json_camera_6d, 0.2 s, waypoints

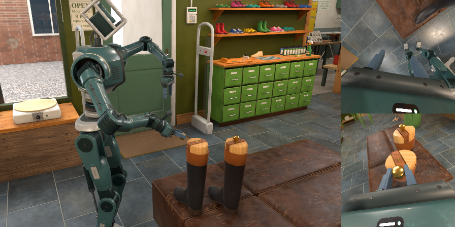R 63 114 1520, 85 39 37, 25 32 -91, 31. L -18 -119 1861, -1 94 34, -39 31 -87, 70. Base. Camera 1557, 0 -94 -34
{"right": {"position": [0.063, 0.114, 1.520], "rotation": [0.473, -0.863, -0.175, 0.247, 0.321, -0.914], "gripper": 0.031}, "left": {"position": [-0.018, -0.119, 1.861], "rotation": [0.921, 0.138, -0.363, -0.388, 0.310, -0.868], "gripper": 0.070}, "base": [0.000, 0.000, 0.000]}

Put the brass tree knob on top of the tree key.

{"right": {"position": [0.068, 0.120, 1.523], "rotation": [0.473, -0.863, -0.176, 0.246, 0.321, -0.914], "gripper": 0.029}, "left": {"position": [-0.018, -0.119, 1.861], "rotation": [0.921, 0.138, -0.363, -0.388, 0.310, -0.868], "gripper": 0.070}, "base": [0.000, 0.000, 0.000]}
